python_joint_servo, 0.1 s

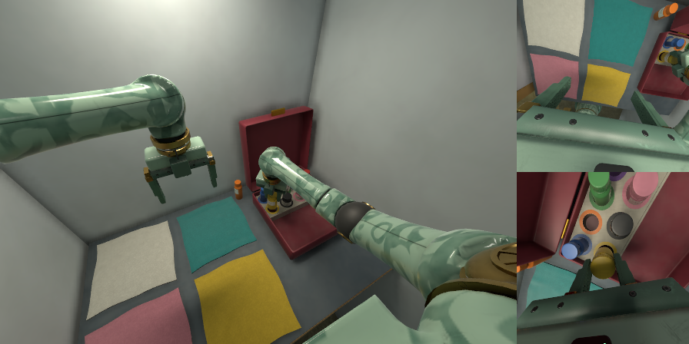R joints 42 22 -30 65 60 -108 98, 553 -311 110, 12 -12 -98, -75 -66 -1, 39. L joints 104 3 -101 75 135 -100 100, 475 -27 355, 0 0 -100, 0 -100 0, 110. Torso joints 449. Camera 110 -36 697, 68 -32 -66, -43 -90 0
right.servo_j([0.737, 0.382, -0.522, 1.133, 1.052, -1.881, 1.707])
right.gripper.move(0.039)
left.servo_j([1.822, 0.058, -1.765, 1.301, 2.354, -1.748, 1.747])
left.gripper.move(0.110)
torso.move(0.449)

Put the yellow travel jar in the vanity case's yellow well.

right.servo_j([0.733, 0.383, -0.522, 1.133, 1.049, -1.874, 1.704])
right.gripper.move(0.034)
